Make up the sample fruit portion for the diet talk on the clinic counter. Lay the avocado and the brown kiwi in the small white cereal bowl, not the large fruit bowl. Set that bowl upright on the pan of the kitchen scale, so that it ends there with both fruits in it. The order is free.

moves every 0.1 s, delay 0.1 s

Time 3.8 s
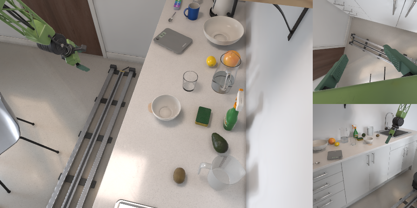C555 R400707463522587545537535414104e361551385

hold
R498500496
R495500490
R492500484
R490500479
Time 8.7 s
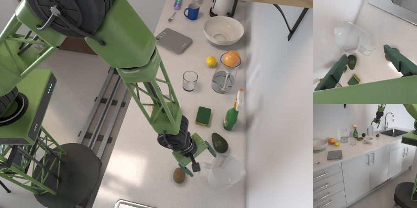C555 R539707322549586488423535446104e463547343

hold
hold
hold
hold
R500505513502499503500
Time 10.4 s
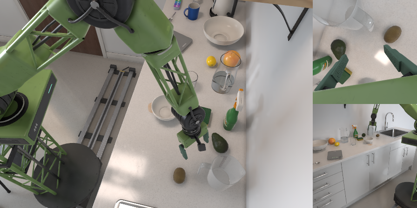C555 R536719344521597487419510442104e473554359

R506511505484500505500
R512507502483500501500
R517503501483501498500
R521501502483501496500
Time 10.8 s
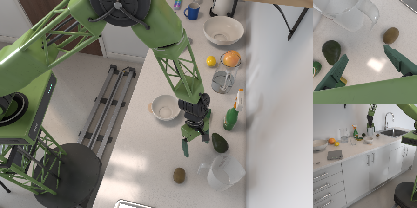C555 R539724346514593465419491443104e479561370

R525499503484499493500
R527498506485498491500
R529497509486498489500
R531498512487497488500
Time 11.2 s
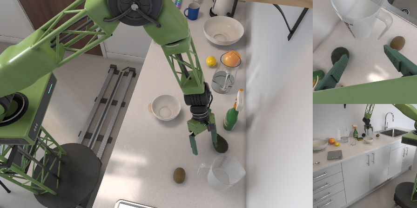C555 R549723347522581445418485445104e485569381

R532498515489496487500
R532497517491496486500
R530497520492495486500
R526497519494495487500
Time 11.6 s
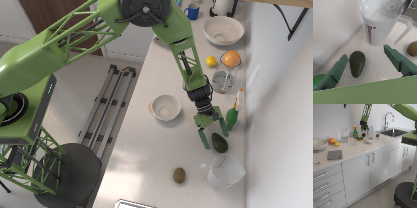C555 R563722354539565434418492443104e489577391

R519497515496496490500
R511498509498498494500
R504500504
R501500501
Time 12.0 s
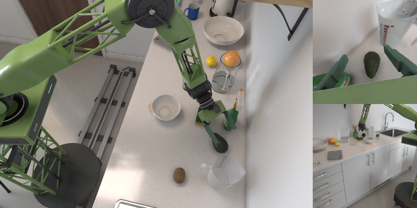C555 R572721360551554433421500439104e491582396

hold
R500500499500499500492
R499507497500500500500
R498518493500501500492
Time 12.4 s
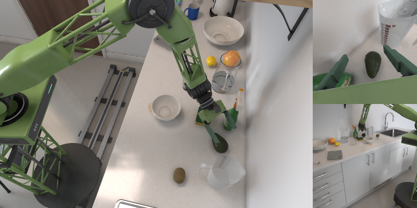C555 R572721360552553433421500439097e491582396

R499530490501501501500
R499535488501502501500
R500533489
R503529491
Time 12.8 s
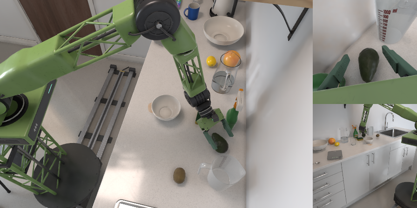C555 R571734356550554432419500441094e496591394

R503522493
R502515495
R501509498
hold
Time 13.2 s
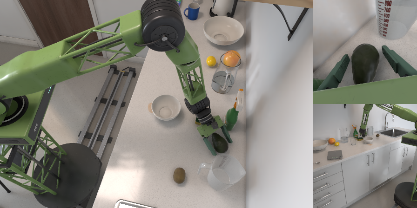C555 R573743353550554432419500441094e500600392

hold
R500500500500500500465
hold
hold
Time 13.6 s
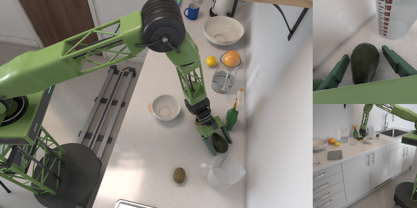C555 R573743353550554432419500441091e500601392

hold
hold
hold
hold
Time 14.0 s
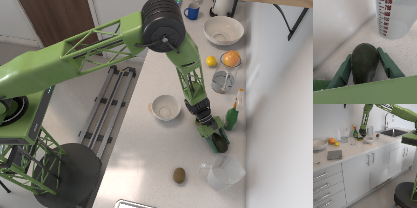C555 R573743353550554432419500441064e500601392

hold
R500497501
R500487501
R500475500
R496465501501500500500
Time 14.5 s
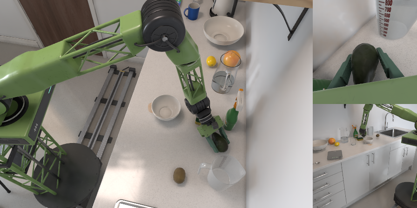C555 R573741353550554432419500441063e500599392

R490463502502500500500
R478468504502499499500
R468476506503498498500
R460484507504497498500
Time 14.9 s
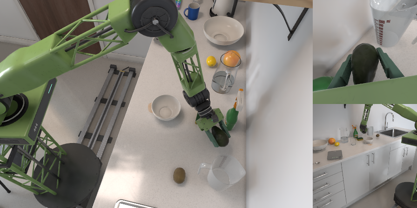C555 R568727354551556434420502440063e493584392

R454488508505496499500
R451490509506496499500
R451490509506495499500
R452490509506494499500
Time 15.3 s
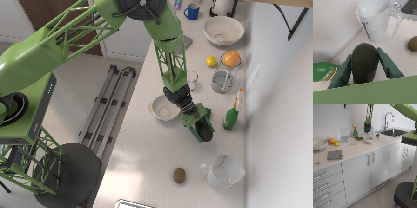C555 R549721358556559441424509436063e486571392

R452490509505494499500
R452490510505494499500
R452491510506494500500
R453491509506493500500
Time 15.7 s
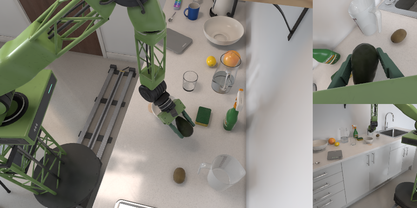C555 R528716362562562452430515430063e479562391

R455492509505493500500
R465493508504494500500
R475495506503496501500
R487498503502498501500
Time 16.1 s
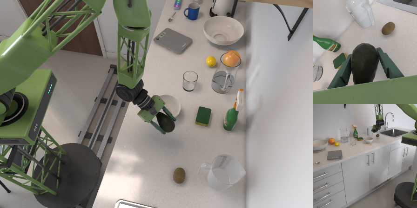C555 R509712366566565463437521425063e475556390

R496500501501499500500
R500500500
hold
B501501501
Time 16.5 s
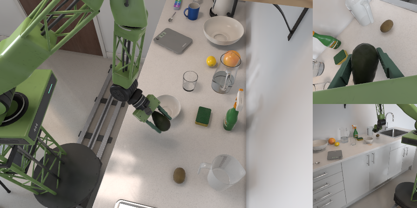C555 R506712366567566466439522424063e474555389

B502509504
B504523510
B508537516
B510545520
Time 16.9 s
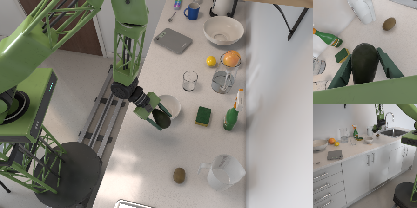C555 R507712373567566467440523423063e475555395

B510546521
B510539518
B507525511
B502510504
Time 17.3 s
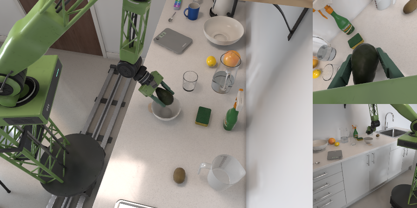C555 R511712403569566470445522420063e478555424

hold
hold
hold
hold
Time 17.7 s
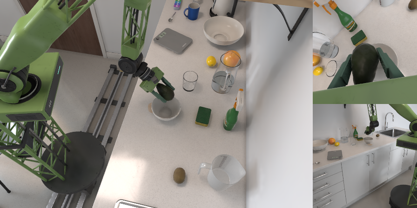C555 R512712407569566471445522419063e478555427

hold
hold
R501510500501500500500
R501522499503500500500
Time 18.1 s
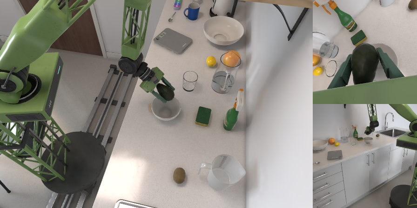C555 R512712407569566471445522419063e478555427

R503534498504501501500
R503539498505501501500
R502540499505500500500
R501536499504500500500
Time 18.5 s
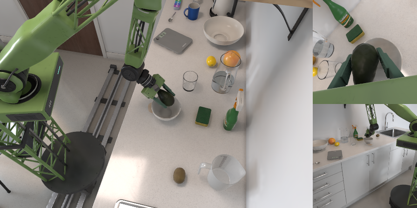C555 R513725406569568474444526421063e488568426

R500528499
R500520500501500500500
R500514500
R500508500
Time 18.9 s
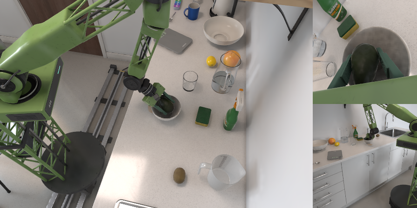C555 R513738406568569477444529422063e497582424

R499503500
R500501500500500501510
hold
hold
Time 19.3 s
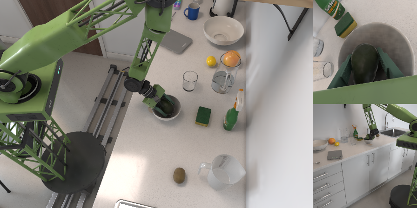C555 R513741406568569477444529422066e498585424

hold
hold
hold
R498490500
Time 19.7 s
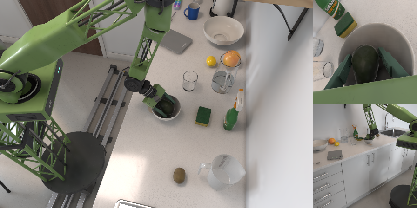C555 R513740406568570477444529422073e498584424

R496479501
R495466501
R497460500500501500503
R498462492499504500503
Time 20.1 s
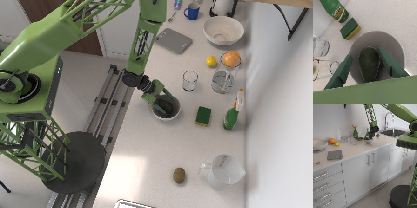C555 R512730406568570477444529422073e493575424

R500469481498507500500
R504482467496511500500
R506493456495515500504
R507500451494517501500
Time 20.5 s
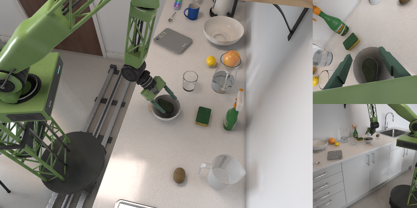C555 R512718395564568465434526429078e484560420

R507502447494518502500
R506502445494518502500
R506503444494518503505
R506503443493518503500
